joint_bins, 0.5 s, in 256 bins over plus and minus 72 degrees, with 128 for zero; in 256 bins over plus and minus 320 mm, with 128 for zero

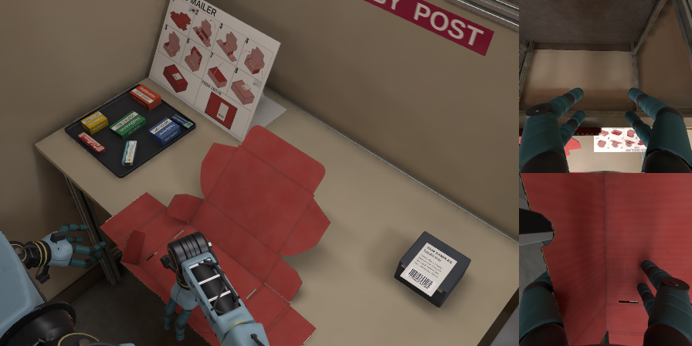R joints 51 37 -84 108 59 -84 72, 354 -99 821, -7 0 -100, 100 -1 -7, 98, tips 19 -58 132, 19 56 132, -19 56 132, -19 -57 132. L joints 4 65 -80 115 -50 -58 27, 325 262 761, 81 0 -59, 0 100 0, 59, tips 19 38 131, 19 -38 131, -19 -38 131, -19 37 131. Torso joints 753. Base. Camera 44 -576 1919, 48 44 -76, 67 -74 0

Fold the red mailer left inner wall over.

128 127 129 125 129 128 126 195 128 129 128 128 126 128 128 127 128 128 129 128 131 127 131 127 133 131 125 136 128 128 128 128 128 128 128 128 128 128 128 128 128 128 128 128
